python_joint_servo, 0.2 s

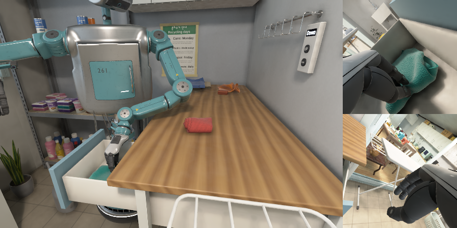R joints 57 73 -48 120 74 -45 10, 506 -260 1007, 22 16 -96, 79 55 27, 28, tips 15 25 124, 21 68 126, 5 68 126. L joints 49 20 -95 96 -5 -61 81, 422 -8 704, 13 -6 -99, -92 37 -15, 2, tips 16 -35 125, 22 -53 126, 4 -52 127. Torso joints 292. Base. Camera 1049 116 1163, -92 18 -36, 19 98 -2
right.servo_j([0.993, 1.280, -0.837, 2.089, 1.289, -0.782, 0.172])
right.gripper.move(0.028)
right.move_thumb(0.015, 0.025, 0.124)
right.move_index(0.021, 0.068, 0.126)
right.move_middle(0.005, 0.068, 0.126)
left.servo_j([0.862, 0.352, -1.661, 1.677, -0.094, -1.059, 1.409])
left.gripper.move(0.002)
left.move_thumb(0.016, -0.035, 0.125)
left.move_index(0.022, -0.053, 0.126)
left.move_middle(0.004, -0.052, 0.127)
torso.move(0.292)
base.move(0.000, 0.000, 0.000)

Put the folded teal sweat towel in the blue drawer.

right.move_thumb(0.015, 0.026, 0.124)
right.move_index(0.021, 0.068, 0.125)
left.servo_j([0.850, 0.357, -1.664, 1.675, -0.107, -1.054, 1.416])
left.gripper.move(0.000)
left.move_thumb(0.020, -0.074, 0.105)
left.move_index(0.019, -0.026, 0.112)
left.move_middle(0.005, -0.036, 0.118)
